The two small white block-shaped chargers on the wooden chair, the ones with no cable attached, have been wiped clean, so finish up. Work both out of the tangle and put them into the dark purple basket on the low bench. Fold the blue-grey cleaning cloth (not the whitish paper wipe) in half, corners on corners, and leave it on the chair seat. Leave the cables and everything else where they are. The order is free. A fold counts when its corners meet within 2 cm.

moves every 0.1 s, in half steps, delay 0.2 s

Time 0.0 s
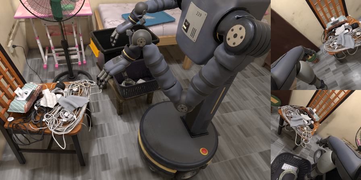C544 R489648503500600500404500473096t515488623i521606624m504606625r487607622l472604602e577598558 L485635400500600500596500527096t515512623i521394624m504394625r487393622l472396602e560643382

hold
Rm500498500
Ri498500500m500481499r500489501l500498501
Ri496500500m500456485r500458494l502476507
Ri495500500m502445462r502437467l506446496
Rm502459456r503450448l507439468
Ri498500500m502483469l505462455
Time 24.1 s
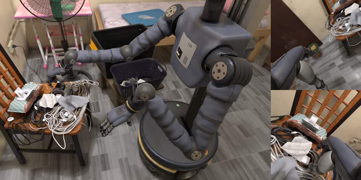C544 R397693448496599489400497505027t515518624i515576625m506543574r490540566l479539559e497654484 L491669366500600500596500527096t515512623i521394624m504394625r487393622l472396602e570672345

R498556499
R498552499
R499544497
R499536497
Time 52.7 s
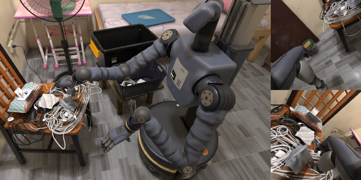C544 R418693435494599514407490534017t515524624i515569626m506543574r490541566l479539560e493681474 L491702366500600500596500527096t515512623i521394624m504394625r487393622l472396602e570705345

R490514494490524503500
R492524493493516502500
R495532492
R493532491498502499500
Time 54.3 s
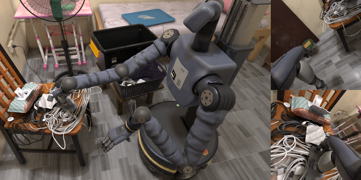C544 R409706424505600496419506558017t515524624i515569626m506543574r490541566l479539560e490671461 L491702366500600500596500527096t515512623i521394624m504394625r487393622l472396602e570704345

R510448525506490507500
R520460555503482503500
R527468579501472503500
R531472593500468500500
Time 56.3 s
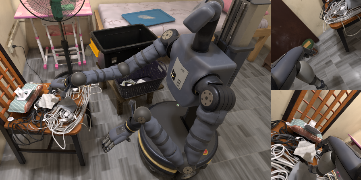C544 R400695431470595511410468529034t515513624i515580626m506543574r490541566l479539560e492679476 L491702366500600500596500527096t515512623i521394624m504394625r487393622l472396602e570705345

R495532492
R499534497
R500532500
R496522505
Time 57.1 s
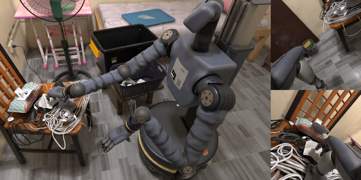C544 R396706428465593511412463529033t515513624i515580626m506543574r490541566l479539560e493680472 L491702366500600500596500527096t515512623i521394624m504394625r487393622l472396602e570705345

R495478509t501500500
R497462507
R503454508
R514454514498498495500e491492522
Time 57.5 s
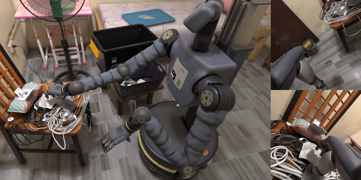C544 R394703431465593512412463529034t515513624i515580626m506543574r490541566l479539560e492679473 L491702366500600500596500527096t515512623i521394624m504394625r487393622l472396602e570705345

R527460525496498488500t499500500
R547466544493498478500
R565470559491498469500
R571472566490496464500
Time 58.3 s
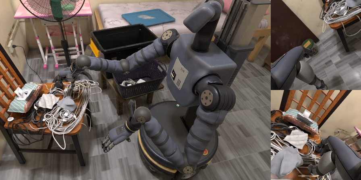C544 R414688448493600501404493528034t515513624i515580626m506543574r490541566l479539560e493681487 L491702366500600500596500527096t515512623i521394624m504394625r487393622l472396602e570705345

R506498507
R501500498501500498500
hold
R500500500501498498500t500504500i500496500
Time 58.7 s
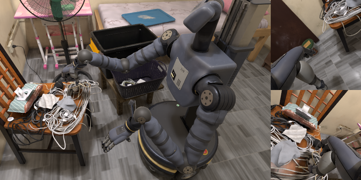C544 R418687451499600500404499528034t515513624i515580626m506543574r490541566l479539560e493681490 L491702366500600500596500527096t515512623i521394624m504394625r487393622l472396602e570705345

R498502495505494498500t500512500i500488500
R494502489510486497500t500512500i500488500
R492504482515478495500t500511500i500487500
R492506477518472492500t500509500i500494500
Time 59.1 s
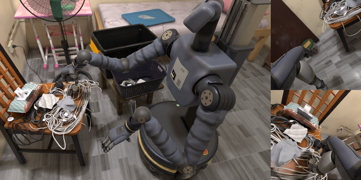C544 R418687450501600502403500525023t515520624i515573626m506543574r490541566l479539560e493681490 L491702366500600500596500527096t515512623i521394624m504394625r487393622l472396602e570704345

R490508475521470491500t500503500i500495500
R489508474522468493500t500504500
R489506472520468493500t501502499i501494499
R491506473520468493500t500502500i500499500
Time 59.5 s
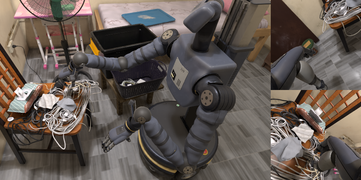C544 R416688446505598517400504505010t515529624i515564626m506543574r490541566l479539560e490677487 L491702366500600500596500527096t515512623i521394624m504394625r487393622l472396602e570704345

R490508475521470491500
R490508475521470491500
R491508473520468493500i500501500
R493508474522468493500
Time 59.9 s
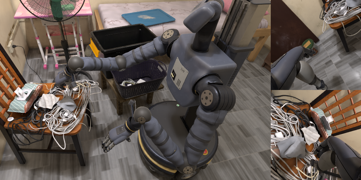C544 R414690441505594534402512482007t515531624i515562626m506543574r490541566l479539560e486672483 L491702366500600500596500527096t515512623i521394624m504394625r487393622l472396602e570704345

R492508476522468493500
R492508476520468493500
R492508476520470493500
R490508475520470493500
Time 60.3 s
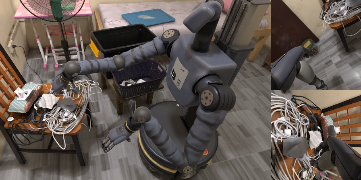C544 R412691436500587550410522462007t515531624i516562626m506543574r490541566l479539560e484668479 L491702366500600500596500527096t515512623i521394624m504394625r487393622l472396602e570704345

R492510476521468491500
R492508476521468491500
R492508476520468493500
R492508476520468493500
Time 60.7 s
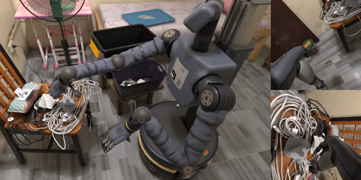C544 R410693431493578562423535447007t515531624i516563626m506543574r490541566l479539560e483663473 L491702366500600500596500527096t515512623i521394624m504394625r487393622l472396602e570704345

R494510476520470493500
R494508476520470493500
R493508478520470493500
R493508478520472493500
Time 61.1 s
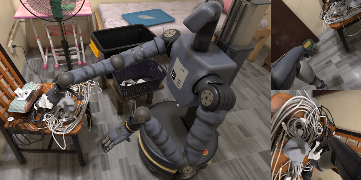C544 R408695426482568571439548437007t515531624i516563626m506543574r490541566l479539560e483659466 L491702366500600500596500527096t515512623i521394624m504394625r487393622l472396602e570704345

R495514485515478495500
R497520490508486497500
R500526496503494499500
R500530496502496501500
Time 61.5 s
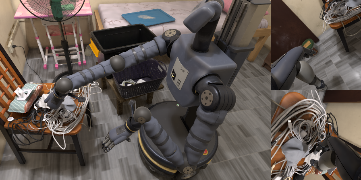C544 R406697423471560575453559434007t515531624i516563626m506543574r490541566l479539560e483656459 L491702366500600500596500527096t515512623i521394624m504394625r487393622l472396602e570704345

R500534500500498500500
R501534503
R504526506
R505514508
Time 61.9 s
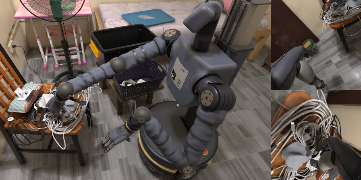C544 R406704422470559574455560434007t515531624i516562626m506543574r490541566l479539560e484658458 L491702366500600500596500527096t515512623i521394624m504394625r487393622l472396602e570704345

R505508508
hold
R500506504
hold
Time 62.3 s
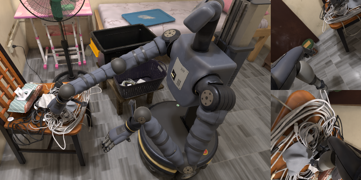C544 R406706423469560574455559433007t515531624i515562625m506543574r490541566l479539560e485660460 L491702366500600500596500527096t515512623i521394624m504394625r487393622l472396602e570704345

Ri499502500
hold
hold
R499504504498506495500i499503500
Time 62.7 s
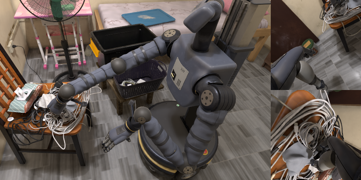C544 R406706423469560574455559433007t515531624i515562625m506543574r490541566l479539560e485660460 L491702366500600500596500527096t515512623i521394624m504394625r487393622l472396602e570705345

R496502505490510492500
R493502506483516489500
R493500508480520486500i499504501
R493500506480520486500e490464492
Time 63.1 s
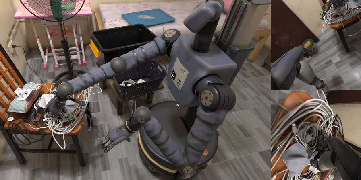C544 R406706423475564572454558433007t515531624i515561625m506543574r490541566l479539560e485659458 L491702366500600500596500527096t515512623i521394624m504394625r487393622l472396602e570704345

R494502504480516486500e491466496
R493504506487512491500i499505502
R496506505491508495500
R500510504
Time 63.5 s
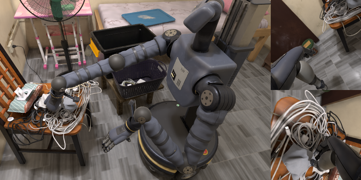C544 R405706424491576564450552431007t515531624i515561625m506543574r490541566l479539560e483652457 L491702366500600500596500527096t515512623i521394624m504394625r487393622l472396602e570705345

R502514507i499506501e497504514
R503514510i499507501
R506512513
R506512513i499508501
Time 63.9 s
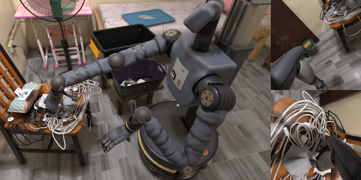C544 R405707424493578562449551430006t515531624i515561625m506543574r490541566l479539560e482651457 L491702366500600500596500527096t515512623i521394624m504394625r487393622l472396602e570705345

hold
Ri499508501
hold
hold
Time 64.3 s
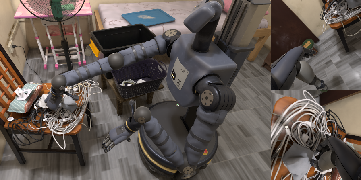C544 R406707425492578562449550430007t515531624i515562625m506543574r490541566l479539560e482653460 L491702366500600500596500527096t515512623i521394624m504394625r487393622l472396602e570705345

Ri499508502
R502508505
R501494503
R499478502
R498468499500502500500
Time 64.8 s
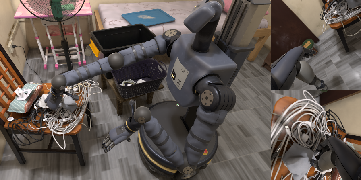C544 R406707425493578562449551430007t515531624i515562625m506543574r490541566l479539560e482653461 L491702366500600500596500527096t515512623i521394624m504394625r487393622l472396602e570705345

R496466499498506499500
R495476502494516498500i500496499
R495488507490524498500i500494499
R494494510486530497500
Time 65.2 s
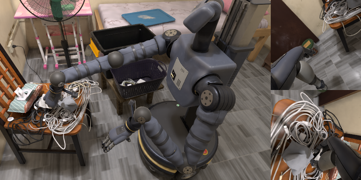C544 R405701425494578562448551431011t515531624i515569627m506543574r490541566l479539560e481650461 L491702366500600500596500527096t515512623i521394624m504394625r487393622l472396602e570705345

R492494514486532497500
R493492512486534497500
R493494512485534499500i500499500
R493494512485534499500
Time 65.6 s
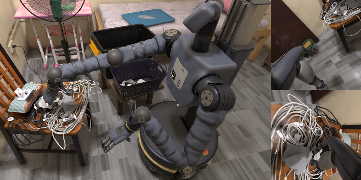C544 R405699427509584554435546439008t515531624i515564626m506543574r490541566l479539560e481646460 L491702366500600500596500527096t515512623i521394624m504394625r487393622l472396602e570705345

R494494515486534497500
R494492515484534496500
R494494515484536498500
R494496515485534499500
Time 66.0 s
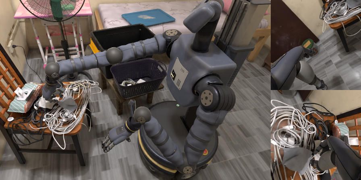C544 R404698429523588541422542453007t515531624i515563626m506543574r490541566l479539560e480644461 L491702366500600500596500527096t515512623i521394624m504394625r487393622l472396602e570705345

R494496515486534497500
R495494513484534496500
R497494514484534496500
R496496516486534497500
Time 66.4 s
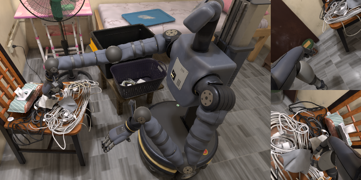C544 R403697432533592523413539470007t515531624i515563626m506543574r490541566l479539560e479645465 L491702366500600500596500527096t515512623i521394624m504394625r487393622l472396602e570705345

R496494516486534497500
R496494516486534497500
R497496514485534499500
R497496514484534498500
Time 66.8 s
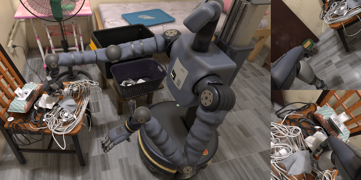C544 R402696434538592503408538489007t515531624i515563626m506543574r490541566l479539560e478647470 L491702366500600500596500527096t515512623i521394624m504394625r487393622l472396602e570705345

R498496516484534496500
R496496516484534496500
R497496514486534497500
R499496515486534497500e502516529
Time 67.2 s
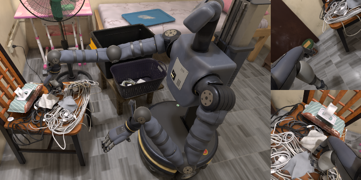C544 R401695437538591483409540508007t515531624i515563626m506543574r490541566l479539560e478651477 L491702366500600500596500527096t515512623i521394624m504394625r487393622l472396602e570705345

R499496513486530497500
R498498510490524498500
R500498506494516500500
R500500504496508499500
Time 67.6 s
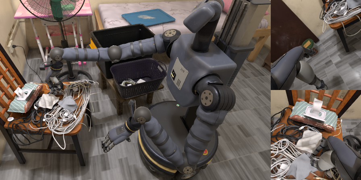C544 R401694439533587464414544526007t515531624i515563626m506543574r490541566l479539560e479655482 L491702366500600500596500527096t515512623i521394624m504394625r487393622l472396602e570705345

hold
hold
R501498498
hold
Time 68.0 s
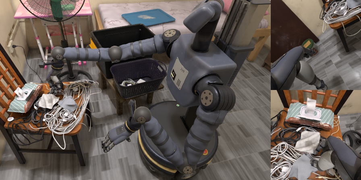C544 R400694440531586459416545531007t515531624i515563626m506543574r490541566l479539560e479657484 L491702366500600500596500527096t515512623i521394624m504394625r487393622l472396602e570705345

hold
R502514484
R504530467
R506538462
R507538466
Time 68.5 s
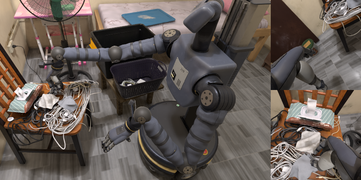C544 R401695438531586459416545531007t515531624i515563626m506543574r490541566l479539560e479657483 L491702366500600500596500527096t515512623i521394624m504394625r487393622l472396602e570705345

R504534478
R502530490
R500526496
R501524498
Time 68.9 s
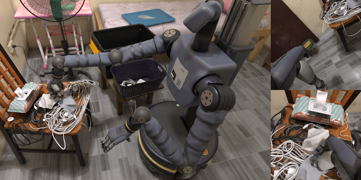C544 R402703431531586459416546531007t515531624i515563626m506543574r490541566l479539560e480659478 L491702366500600500596500527096t515512623i521394624m504394625r487393622l472396602e570705345

R503518499
R507510498
hold
hold
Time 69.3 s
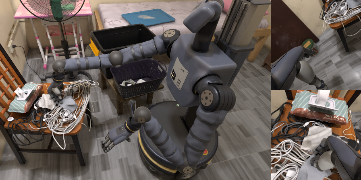C544 R402708431531586459416545531007t515531624i515563626m506543574r490541566l479539560e481661477 L491702366500600500596500527096t515512623i521394624m504394625r487393622l472396602e570705345

hold
hold
R502502501495502496500t500504500i501494500
R503504499490504492500t500505500
